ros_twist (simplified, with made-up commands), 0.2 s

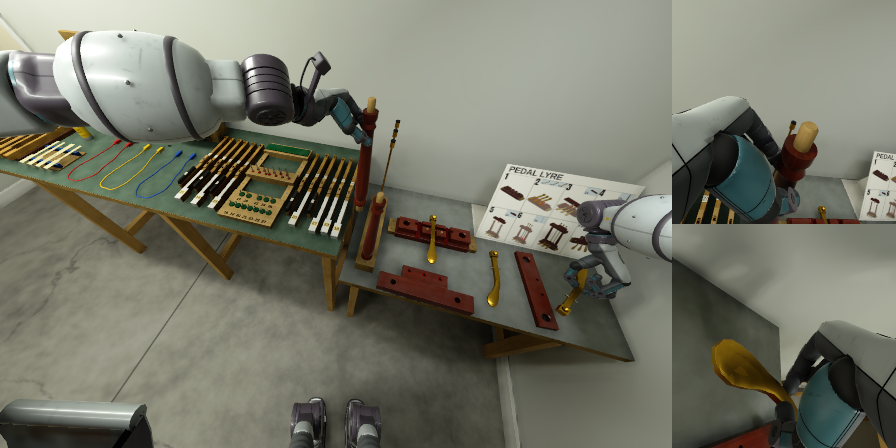R 433 -757 89, -36 39 -85, -75 -66 2, 2, tips 25 42 133, 27 73 135, 9 56 78. L 657 -53 477, -6 -73 -68, -100 7 1, 10, tips 22 -37 153, 23 -79 154, 9 -56 79. Base. Camera 156 2 789, 59 2 -81, 3 -100 0

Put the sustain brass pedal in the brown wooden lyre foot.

right_twist: {linear: {x: 0.011, y: 0.046, z: 0.038}, angular: {x: 0.05, y: -0.05, z: -0.70}}
right_gripper: {position: 0.000}
right_thumb: {thumb_x: 0.000, thumb_y: 0.000, thumb_z: 0.000}
right_index: {index_x: 0.000, index_y: 0.000, index_z: 0.000}
right_middle: {middle_x: 0.000, middle_y: 0.000, middle_z: 0.000}
left_twist: {linear: {x: 0.000, y: 0.000, z: 0.000}, angular: {x: 0.00, y: 0.00, z: 0.00}}
left_gripper: {position: 0.000}
left_thumb: {thumb_x: 0.000, thumb_y: 0.000, thumb_z: 0.000}
left_index: {index_x: 0.000, index_y: 0.000, index_z: 0.000}
left_middle: {middle_x: 0.000, middle_y: 0.000, middle_z: 0.000}
cmd_vel: {linear: {x: 0.000, y: 0.000}, angular: {z: 0.00}}
